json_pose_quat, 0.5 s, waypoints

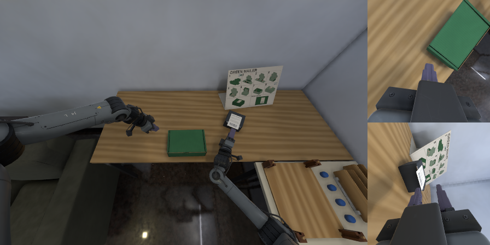R 592 -301 113, 88 -47 -7, 6 -4 100, 40. L 589 164 171, 17 -37 -91, -87 -48 3, 0. Base. Head 0 57. Camera 230 0 798, 54 0 -84, 0 -100 0
{"right": {"position": [0.592, -0.301, 0.113], "rotation": [0.583, 0.629, 0.376, 0.352], "gripper": 0.040}, "left": {"position": [0.589, 0.164, 0.171], "rotation": [0.119, 0.844, -0.494, 0.170], "gripper": 0.000}, "base": [0.000, 0.000, 0.000], "head": [0.001, 1.000]}

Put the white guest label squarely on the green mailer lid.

{"right": {"position": [0.610, -0.310, 0.080], "rotation": [0.584, 0.628, 0.377, 0.350]}, "left": {"position": [0.588, 0.164, 0.171], "rotation": [0.120, 0.844, -0.494, 0.170]}, "head": [0.004, 0.999]}
